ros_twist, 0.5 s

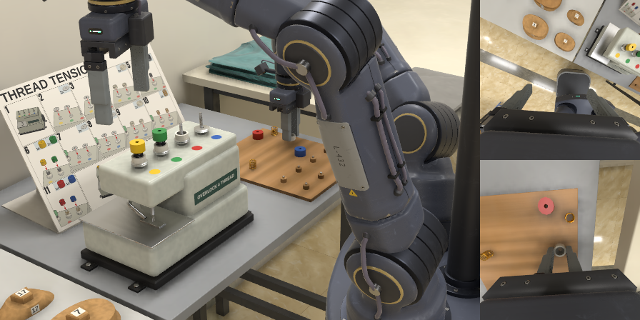R 389 -584 35, 0 0 -100, -33 -94 0, 24. L 424 221 430, 0 0 -100, 0 -100 0, 110. Base. Camera -12 1118 808, 27 -86 -43, -96 -28 -3

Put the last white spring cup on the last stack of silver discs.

right_twist: {linear: {x: 0.029, y: 0.137, z: 0.151}, angular: {x: 0.00, y: 0.00, z: 0.00}}
right_gripper: {position: 0.014}
left_twist: {linear: {x: 0.000, y: 0.001, z: 0.000}, angular: {x: 0.00, y: 0.00, z: 0.00}}
left_gripper: {position: 0.110}
cmd_vel: {linear: {x: 0.000, y: 0.000}, angular: {z: 0.000}}
